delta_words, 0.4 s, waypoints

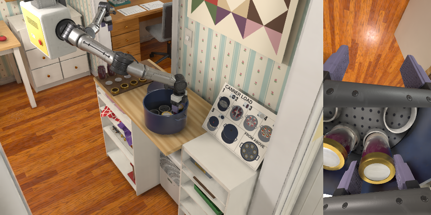R 97 1110 1422, 0 100 0, 59 0 81, 57. L -453 1059 2429, 0 100 0, 66 0 -76, 94. Base. Camera 2083, 0 62 79, 100 0 0

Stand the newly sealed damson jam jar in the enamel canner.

R down 16 tipaway 0 close 9 L right 0 B500500500
